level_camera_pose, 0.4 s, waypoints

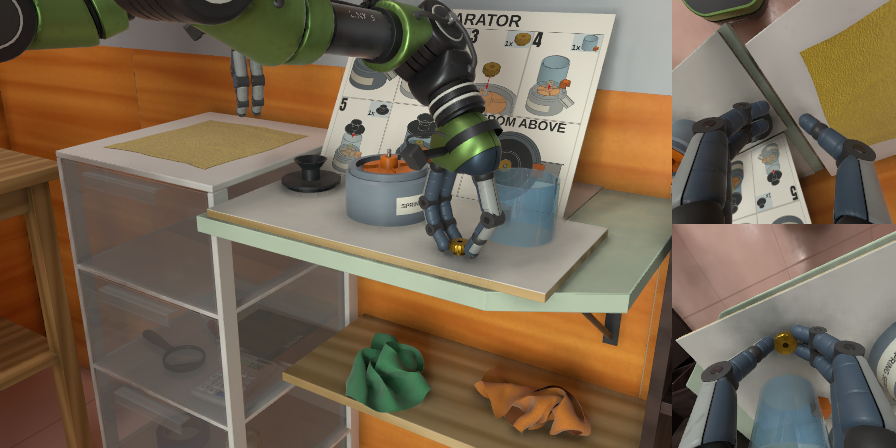R 143 324 795, 0 100 0, -60 0 80, 19, tips 0 -19 146, 12 17 147, -12 18 147. L -145 218 1115, 0 100 0, -31 0 95, 32, tips 0 25 145, 12 -24 147, -12 -24 146. Camera 354, -1 35 94, 100 2 0
R536581449500600500440500580019t500500500i500500500m500500500 L464554529500600500469500595032t500500500i500500500m500500500

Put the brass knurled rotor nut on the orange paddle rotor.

R536580449500600500440500580002t500510496i500493497m500492497 L464554529500600500470500595032
